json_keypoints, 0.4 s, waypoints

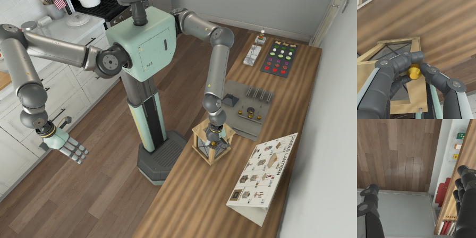R 201 -594 423, 1 0 -100, 91 41 1, 126, tips 0 -75 145, 23 74 147, 0 74 147, -23 74 147. L 567 -65 219, 0 0 -100, -33 -94 0, 14, tips 0 13 144, 23 2 142, 0 -18 147, -23 -12 146. Base. Camera 864 -557 1188, -45 40 -80, 72 69 -6
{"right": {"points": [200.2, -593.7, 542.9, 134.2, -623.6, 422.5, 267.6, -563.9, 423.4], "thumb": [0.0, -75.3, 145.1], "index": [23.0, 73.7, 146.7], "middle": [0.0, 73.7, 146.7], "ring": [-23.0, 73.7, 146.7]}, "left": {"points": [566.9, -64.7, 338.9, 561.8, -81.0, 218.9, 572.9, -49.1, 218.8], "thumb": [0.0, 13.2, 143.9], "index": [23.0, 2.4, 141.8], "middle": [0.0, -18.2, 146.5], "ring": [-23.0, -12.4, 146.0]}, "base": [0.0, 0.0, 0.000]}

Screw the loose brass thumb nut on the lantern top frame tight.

{"right": {"points": [200.6, -593.2, 543.4, 134.6, -623.1, 423.0, 268.0, -563.4, 423.8], "middle": [0.0, 73.6, 146.8], "ring": [-23.0, 73.6, 146.8]}, "left": {"points": [565.7, -64.7, 338.6, 559.7, -73.5, 218.6, 572.6, -57.5, 218.6], "thumb": [0.0, -5.6, 134.4], "index": [23.0, 2.7, 141.6], "middle": [0.0, -3.5, 140.6], "ring": [-23.0, -1.5, 141.5]}, "base": [-0.1, -0.5, -0.001]}
